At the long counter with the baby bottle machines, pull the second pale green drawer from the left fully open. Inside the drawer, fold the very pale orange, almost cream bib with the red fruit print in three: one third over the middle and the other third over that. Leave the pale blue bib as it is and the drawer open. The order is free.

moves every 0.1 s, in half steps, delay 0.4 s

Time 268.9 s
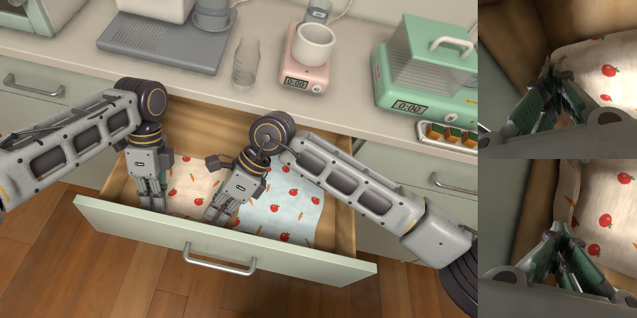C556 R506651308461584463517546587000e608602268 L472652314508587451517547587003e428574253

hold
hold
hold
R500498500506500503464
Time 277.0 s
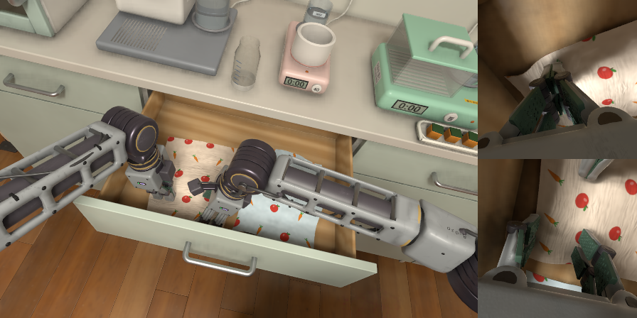C556 R503662316473596505519500598060e609599269 L474663325517598497519500598000e422579240

L495502512500508500500e509492517
L496492507e508492512
L497482500500500500520e501494501
L501470487500496500500
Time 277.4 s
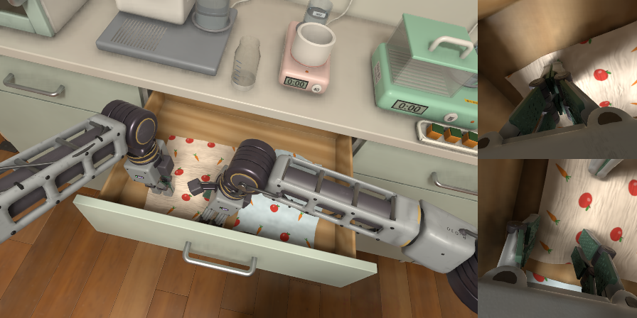C556 R503662316473596505519500598060e609599269 L473663329516599496526500596000e424578244

L505464477500492500540
L507472466500490500500
L508484461500488500534
L507496466500490500500
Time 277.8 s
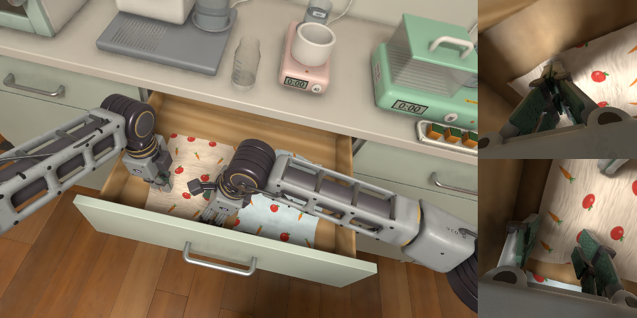C556 R503662316473596505519500598060e609599269 L472661330516599495528500596002e423577243

L507502474499494499500
L505502486
L503498494
hold
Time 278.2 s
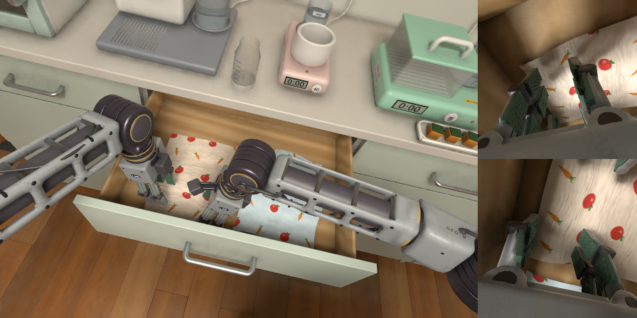C556 R503662316473596505519500598060e609599269 L473657323517599497520500598057e421579236

hold
L500506497
L501514496
L501520496
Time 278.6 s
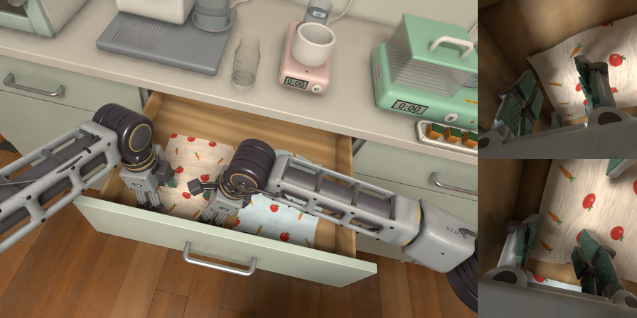C556 R503662316473596505519500598060e609599269 L474657321517598497519500598060e420580234

L501522496
L501520496
R503508497500500500490 L503512497499500501490
R503506497 L501504496
R503506494500500500490 L501504493500500500490
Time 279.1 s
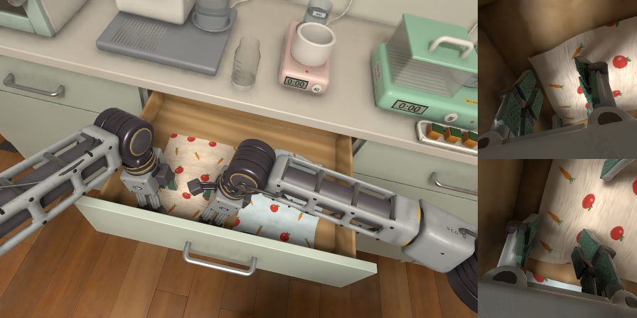C556 R503662316473596505519500598060e609599269 L474661321517598496519500598060e420580235

R503506494500500500490 L500504492499500499490
R504506493500500500490 L501504490497500500490
R505506494500500500490 L502504491497500500490
R504506493500500500490 L502504491497500500490
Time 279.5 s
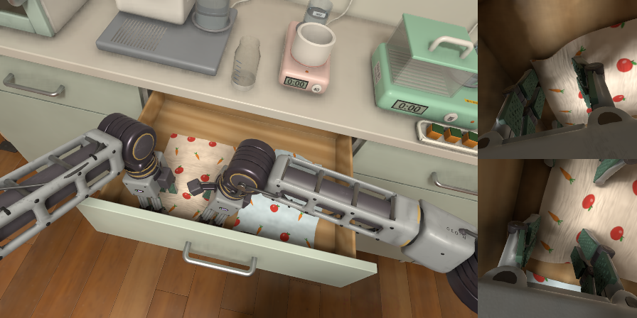C556 R503661316473596505519500598050e609598269 L474663321517599497519500598049e420580235

R504508496501500501490 L502504491496500499490
R503508494501500501490 L502506491496500499490
R504508493500502500490 L501506490497500500490
R504508493500502500490 L501506490497500500490
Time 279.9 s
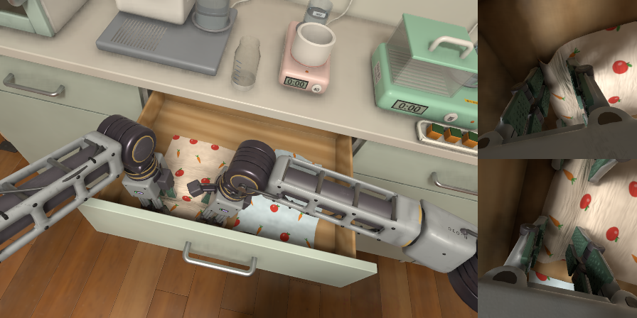C556 R503661315473596504518501598031e610598269 L474663320517599498519499598030e420580234

R504508496500500500493 L501506490497498500494
R504508496500500500494 L502504491497498500495
R504504496 L501502493500500500500
R504502496 L498500493
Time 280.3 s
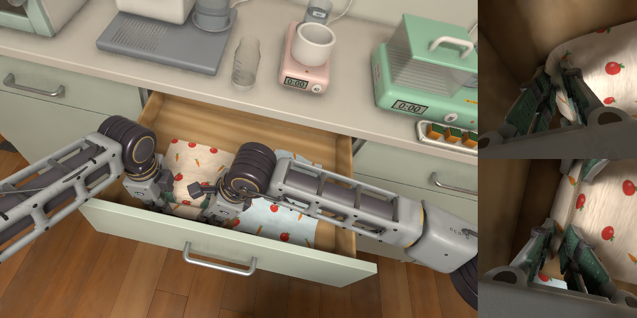C556 R503661314473596505519500598012e611599269 L475663319517599497519500598010e420580234

R503500494 L498498493
R504498493 L500496492
hold
hold
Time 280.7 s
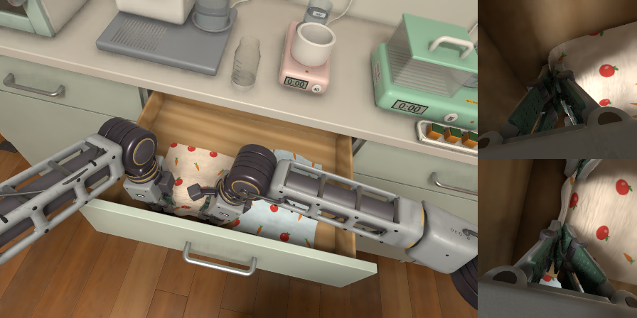C556 R503661313472596505519500598003e611599270 L475663318517598497519500598003e420581233

hold
R504492501 L500488500499500501500
R504482504 L503480503496500502500
R505472507499500501500 L505472507493500502500
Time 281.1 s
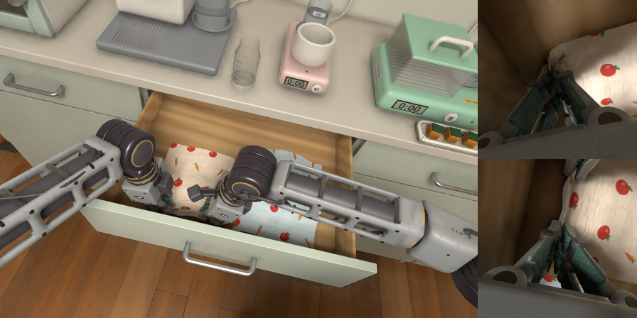C556 R503661312472596505519500598003e612599270 L475663317517598497519500598003e420581232

R505468510494500503500 L505468513489500503500
R504466517493500505500 L507466519486500504500
R504468522495500506500 L508470524483500504500
R507476525495500506500 L510478525480500504500
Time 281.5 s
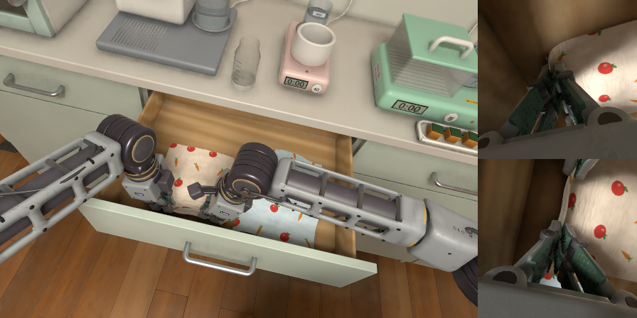C556 R503658313472596505519501598003e612598270 L475660318517598494519503598003e420580234

R508484526493500505500 L510484528480500504500e533472568
R507492528493500505500 L509492532482500505500
R506500527495500506500 L507500531483500504500
R508508524496500504500 L507510525486500504500
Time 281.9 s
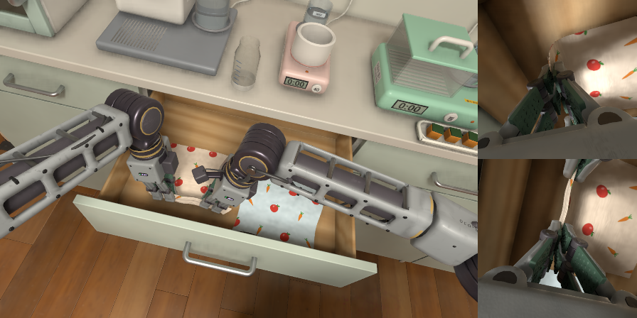C556 R504653318469595500519506598003e611596270 L476654323515597481518516597003e424576245

R507512522497502503500 L507514522489500503500
R504514517497502503500 L505516518492500503500
R505516513497500503500 L504516514493500502500
R506514508 L503514508
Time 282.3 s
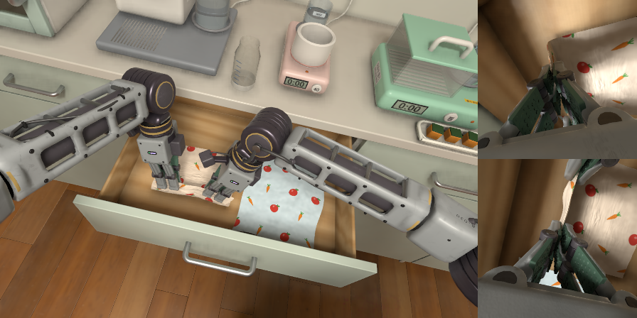C556 R505653325466594495518512598003e608596269 L478655330512594469518529594003e432572259

R503510503 L502510504
hold
R503498497
hold
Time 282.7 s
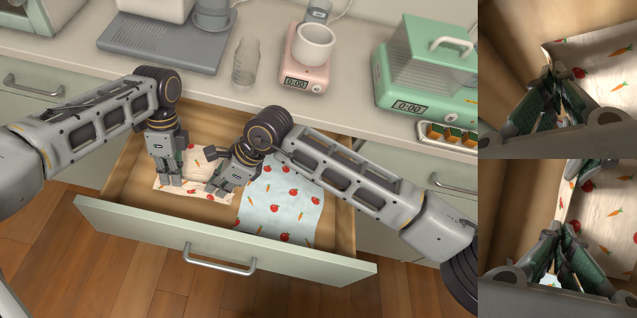C556 R506657328464593493519514597004e605598268 L479659334511592464517534592003e437573265

hold
R504498504504500501510 L502498504503500500511
R505500513508500500524 L505500510508500500525
R505498515510500501500 L506498514513500498500
R504494514510500501520 L505496515513500498528
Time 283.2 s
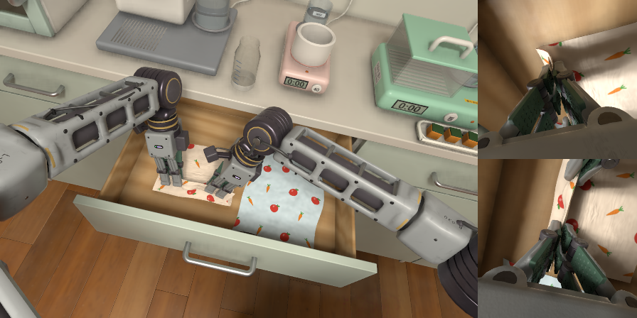C556 R506658328464593494518514597004e605598268 L479660334511593464517534592003e437573265

R508494515511500502500 L505494515513500498500
R506496514510500504513 L505494515514500496513
R508498512509502502500 L504494514514500496500
R503496508509500502500 L502494510510500498500e501494501
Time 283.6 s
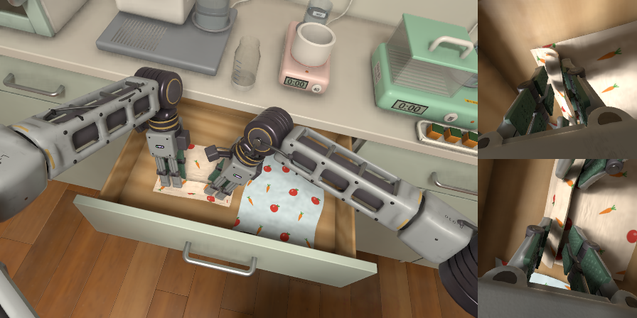C556 R507658331464593499518509598030e606598268 L479660337512595470518528594031e436573265

R502496504506500503500 L503496503506500500500
L503496500
hold
hold
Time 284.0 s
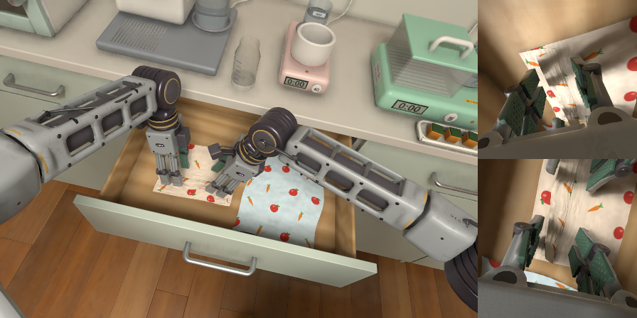C556 R507658335462593505519502598050e609598269 L480660340514597479518519597050e435573263

R503496497
hold
R505498494503500497500 L504498493507500501500
R511500491510500492500 L511500485519500503500
R514500488514500491500 L515502481529502504500
R514502488514500494500 L516506482531502504500
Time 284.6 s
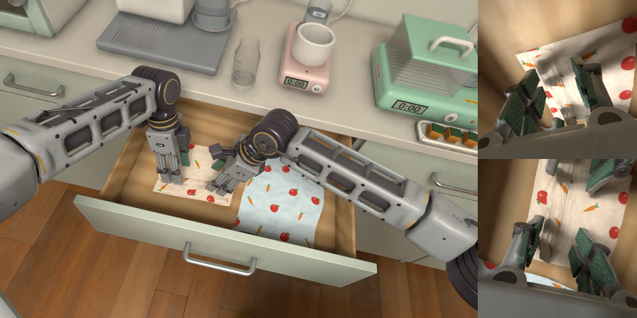C556 R508658335462592507519501598050e610598269 L480660341514597480518517597050e435572263

R512502492511500497500 L514508488526500502500
R510504498508500500500 L510506495518498501500
R506502505 L506502503511500502500
R505500510 L505500507
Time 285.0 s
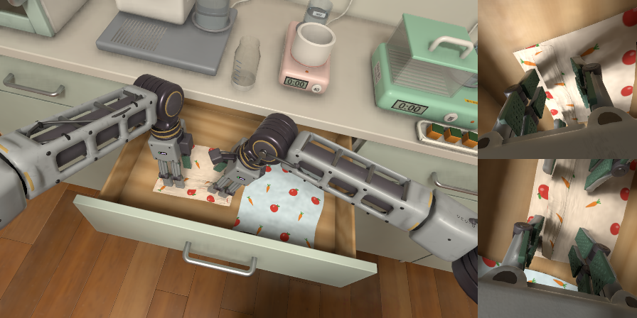C556 R509659334466593513519493598050e614597271 L482661338512599495519503598050e429574254

R505494513 L505494510
R503490511 L505488510
R503486511 L503484508
R503486511 L502482510
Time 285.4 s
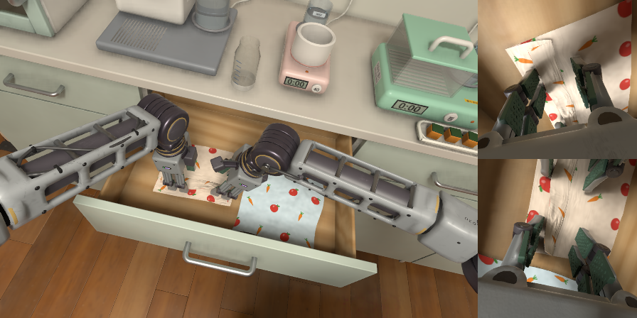C556 R511660334467593518519488597050e616597271 L484662338510599507519491598050e428575252

R505486513 L502484513
R505488513 L505486515
R505490513 L506490517
R504492514 L507492519
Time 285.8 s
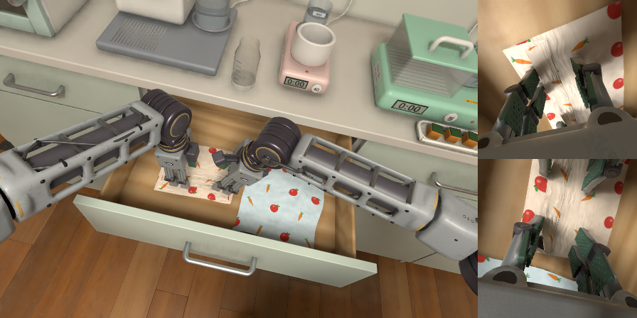C556 R511658337467593518519488597050e614596271 L484661340510599507519491598050e429574253

R504492517 L504494522
R505492518 L505494524
R506494514 L505494515e514490518
L505494507
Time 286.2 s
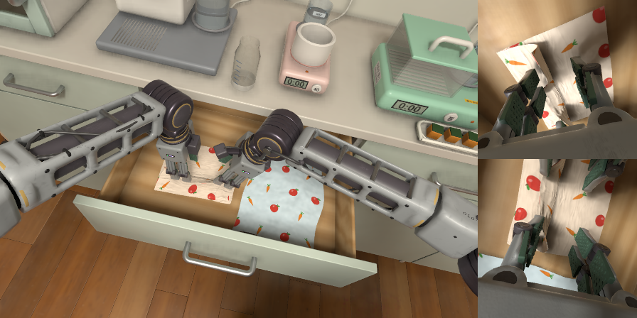C556 R512657341467593518519488598050e612596271 L485659344510599507519491598050e431573257

hold
hold
hold
hold
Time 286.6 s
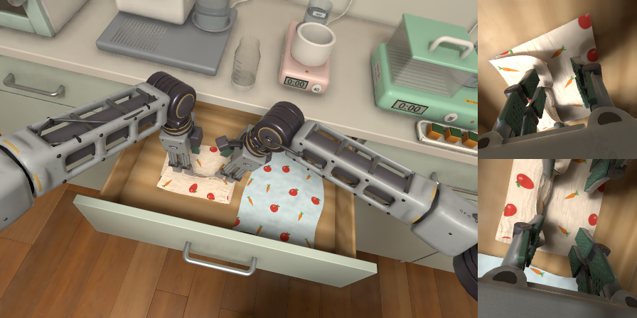C556 R513656345467593518519488598050e610595270 L486658349510599507519492598050e433572260

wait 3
R504490498 L501488499
R507482498 L503480497
R510478495 L507476490500500497500
R514478491 L510478482
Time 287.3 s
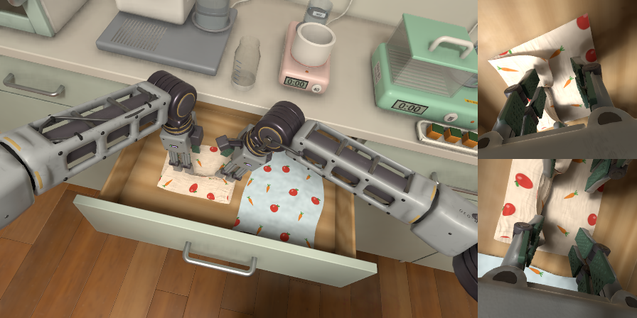C556 R513656344467593518519488597050e610595270 L486658349510599507519491598050e433572260

R518480486 L514484472498500496500
R522484485 L518494468500500494500
R518490484 L517506469
R513492485 L514514475
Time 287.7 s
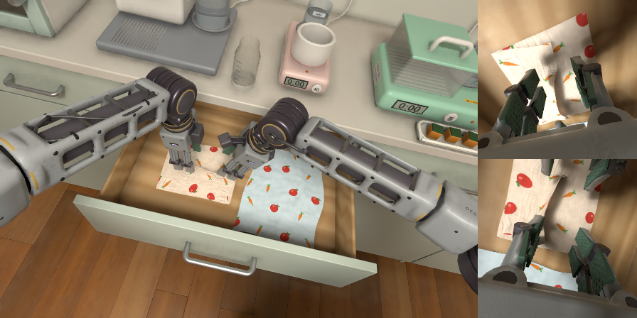C556 R514653344467593518519488597050e613594271 L487655347511599507519491598050e432572258

R508494491 L508510483
R504496496
hold
L501496499
